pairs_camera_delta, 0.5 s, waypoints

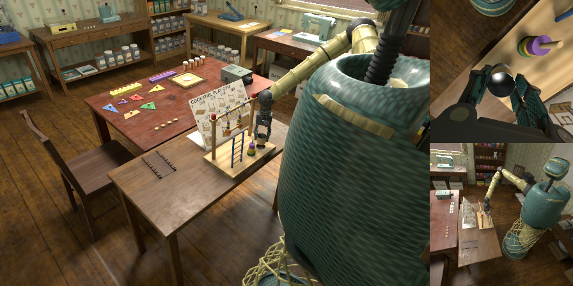R 258 -38 1467, 0 79 61, -96 -16 21, 49. Base. Camera 977, 0 -79 -62

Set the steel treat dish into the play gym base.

position x=+0 y=+11 z=+8 rotation rx=+0.3 ry=+0.2 rz=+0.0 grip=-10 | base forward=+0 left=+0 turn_left=+0.0
